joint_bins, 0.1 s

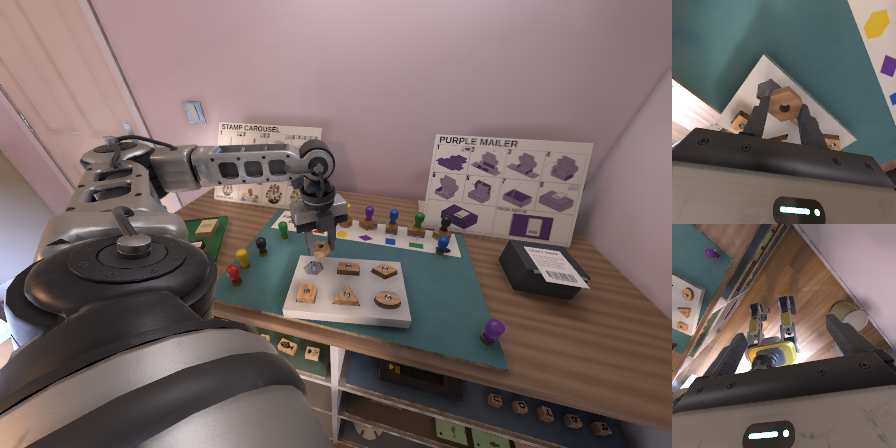R joints 155 40 -109 103 -37 104 -118, 301 -160 394, 0 0 -100, 0 -100 0, 110. L joints 67 91 -68 121 -90 89 -77, 327 395 95, 1 0 -100, 96 -30 1, 39. Torso joints 410. Base. Head 50 35. Camera 97 67 441, 53 63 -57, 76 -64 0

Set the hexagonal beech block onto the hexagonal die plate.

128 128 128 128 128 128 128 255 126 132 126 131 127 124 129 67 128 128 128 128 128 128
